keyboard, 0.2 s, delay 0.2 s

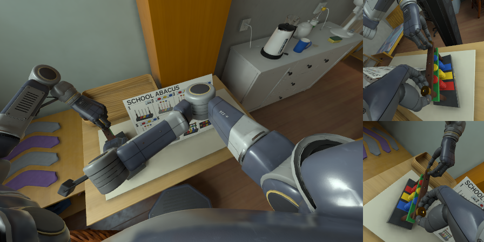R -225 499 151, 0 100 0, -52 0 85, 19, tips 16 29 124, 24 63 125, 6 64 126, -10 43 56, -22 42 51. L -345 500 295, 1 100 0, -92 1 38, 20, tips 16 -29 124, 23 -63 125, 6 -64 125, -10 -42 57, -22 -41 51. Base. Head -11 57. Camera 689, 0 84 54, 100 0 0

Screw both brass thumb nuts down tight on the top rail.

R> d1 q13 z6 thumb 0 -4 0 index 0 4 0 middle 0 4 0 L> q13 z6 thumb 0 4 0 index 0 -4 0 middle 0 -4 0
